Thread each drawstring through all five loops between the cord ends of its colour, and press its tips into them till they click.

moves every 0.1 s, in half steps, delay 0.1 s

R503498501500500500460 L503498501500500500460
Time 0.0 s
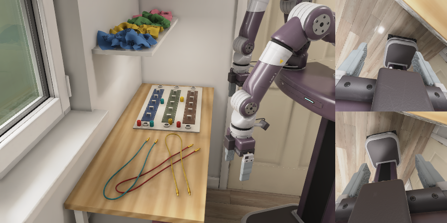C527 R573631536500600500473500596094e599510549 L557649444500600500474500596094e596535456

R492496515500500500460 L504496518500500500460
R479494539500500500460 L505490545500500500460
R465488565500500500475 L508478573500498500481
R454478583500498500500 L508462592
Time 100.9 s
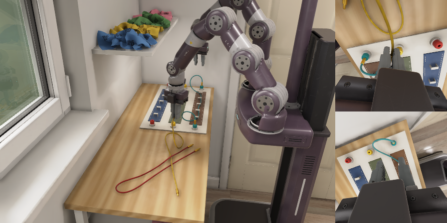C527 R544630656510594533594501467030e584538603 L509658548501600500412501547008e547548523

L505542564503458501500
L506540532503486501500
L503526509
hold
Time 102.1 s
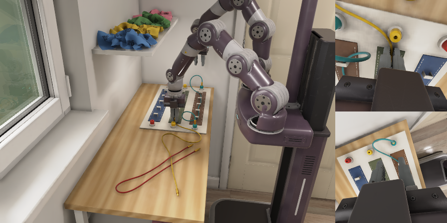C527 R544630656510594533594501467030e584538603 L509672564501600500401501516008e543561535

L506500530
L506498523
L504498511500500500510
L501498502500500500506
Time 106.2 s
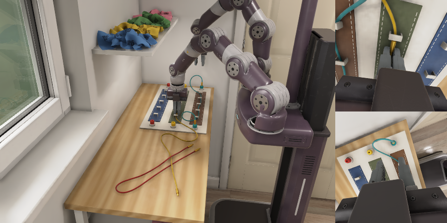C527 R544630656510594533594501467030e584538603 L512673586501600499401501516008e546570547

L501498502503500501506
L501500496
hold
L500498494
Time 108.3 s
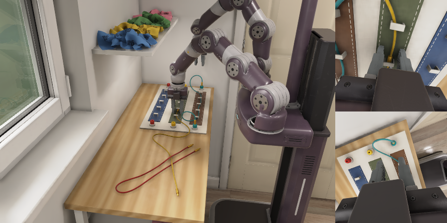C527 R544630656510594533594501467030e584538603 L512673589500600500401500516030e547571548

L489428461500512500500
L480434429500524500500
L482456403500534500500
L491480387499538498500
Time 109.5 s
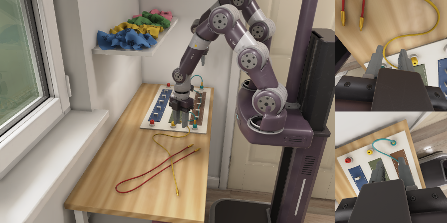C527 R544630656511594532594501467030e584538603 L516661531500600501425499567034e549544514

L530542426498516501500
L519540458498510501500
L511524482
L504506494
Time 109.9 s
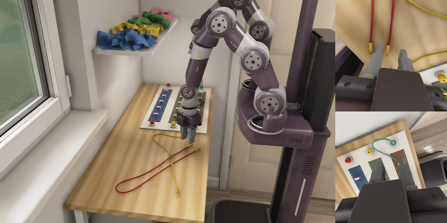C527 R544630656510594533594501467030e584538603 L522669515500600501435500576034e545546508

hold
hold
L497512492500498500488
L492524490
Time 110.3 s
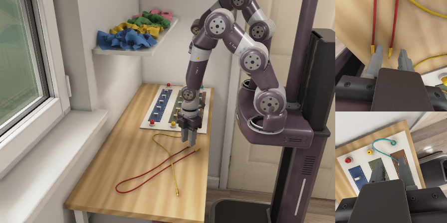C527 R544630656510594533594501467030e584538603 L523670514500600500435500576034e544547508

L495526491500498500500
L499524496500498500497
L501514497
L504504499
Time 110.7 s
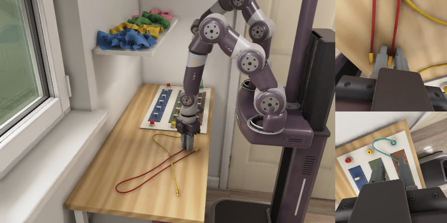C527 R544630656511594533594501467030e584538603 L521676513501600500433500575019e539551508

hold
hold
L502502499
L502498499500500500481
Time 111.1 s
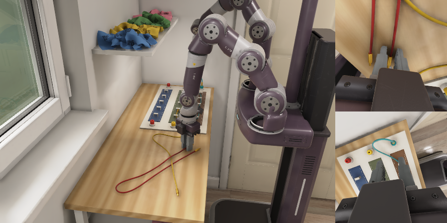C527 R544630656510594533594501467030e584538603 L521676513500600500433500575019e539551508

hold
hold
hold
L502494499
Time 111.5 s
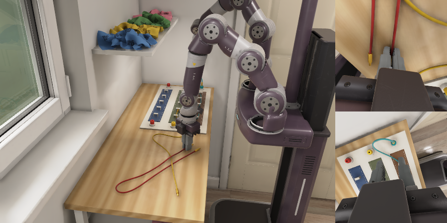C527 R544630656511594533594501467030e584538603 L521676513500600500433500575008e540551508

L498470501
L491444505500498500500
L474426515501490502500
L455422528501482504500
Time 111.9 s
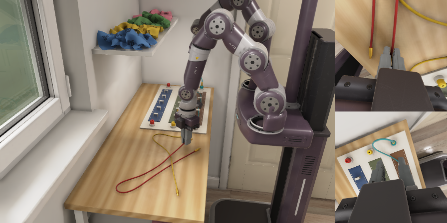C527 R544630656511594533594501467030e584538603 L520668514500600500432500573008e544547507

L436434543501474504500
L424452555502470506500
L421472567502468506500
L426490574504468507500
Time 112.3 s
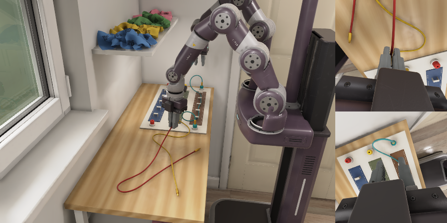C527 R544630656510594533594501467030e584538603 L505655524496600500419497558008e549543508

L432504580505468509500
L440512586505468509500
L449518591505468509500
L458526594506470506500
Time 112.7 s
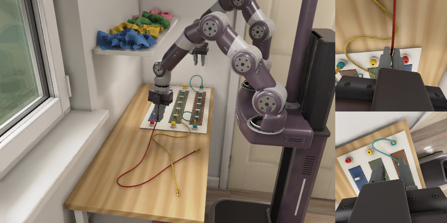C527 R544630656510594533594501467030e584538603 L490656542492600500407492536008e542551517

L472532598506472506500
L483536594506476506500
L495536571504486505500
L501532542503494503500
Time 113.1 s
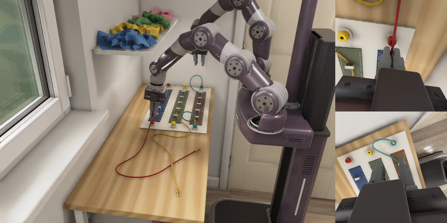C527 R544630656510594533594501467030e584538603 L484664563488599501402488518008e537563530

L504520518
hold
hold
hold
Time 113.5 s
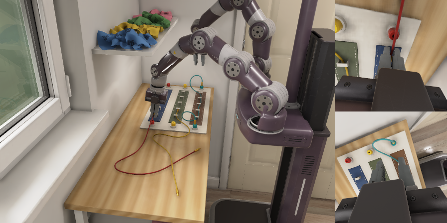C527 R544630656510594533594501467030e584538603 L484667566487599502402487516008e536567534

L503514501
L502528506
L501526508
L504516511
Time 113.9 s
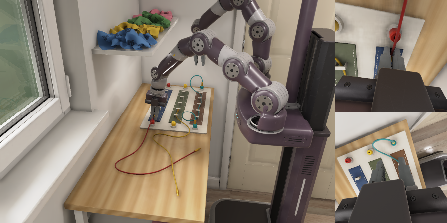C527 R544630656510594533594501467030e584538603 L484671568487599502402487516008e535569535

L508506523
L508500531
L505498521
L501498510502500499510
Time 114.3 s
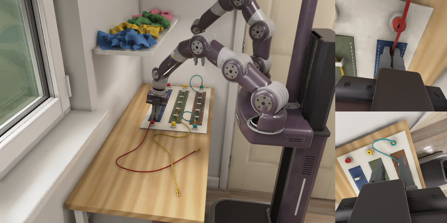C527 R544630656510594533594501467030e584538603 L485673573487599502402487516008e536573538

L503498501502500499506
L501498496
L499500484
L497500473
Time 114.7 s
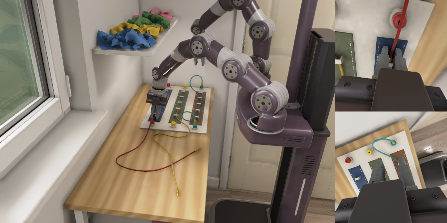C527 R544630656510594533594501467030e584538603 L485673573487599502402487516014e536573538

L499500479
L500500487
hold
hold
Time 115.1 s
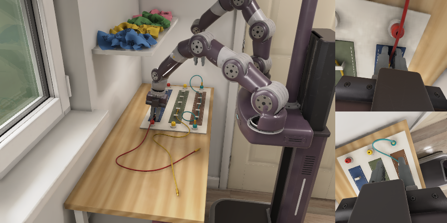C527 R544630656510594533594501467030e584538603 L484673570487599503402487516014e535572536

L501500497498500501486
hold
L501498497
hold
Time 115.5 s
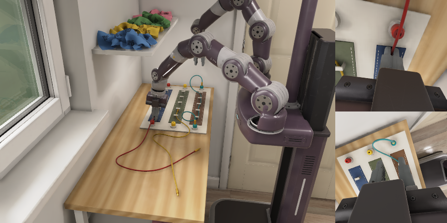C527 R544630656510594533594501467030e584538603 L484673570487599502402487516004e535572536

L500496500
L504496511
L506498523
L505498520
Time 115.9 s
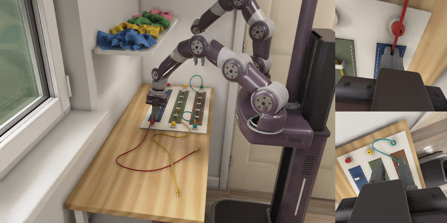C527 R544630656510594533594501467030e584538603 L485673571487599501402487516004e535572537

L503498509503500501526
hold
hold
hold
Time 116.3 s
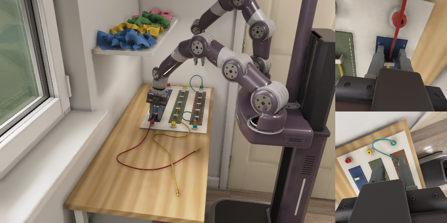C527 R544630656510594533594501467030e584538603 L485673574486599503402486516029e536573538

R498498494 L503496497
R483500476500498506500 L503472497
R465502453499496511500 L504444492
R450508433499494515500 L516430467505500509500
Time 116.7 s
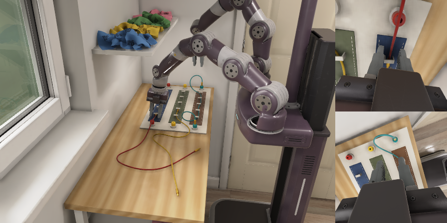C527 R541631653507594533595504468030e584538602 L485669574486599502402486516030e536571538

R436516418498492520500 L529430442511500515500
R433522413499492522500 L540450419513500514500
R431528414496492520500 L544474407510500511500
R431532416494492519500 L547486402503500503500
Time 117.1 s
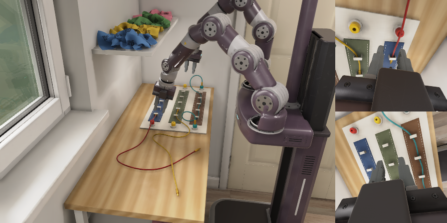C527 R527635635493594532595516473030e582538597 L492657560476597510404475514030e545554527

R431534416493492517500 L547488402497500492500
R433536415492490515500 L548488399495500485500
R434538417491490511500 L549488401491500480500
R434540419490492508500 L547482402487500475500
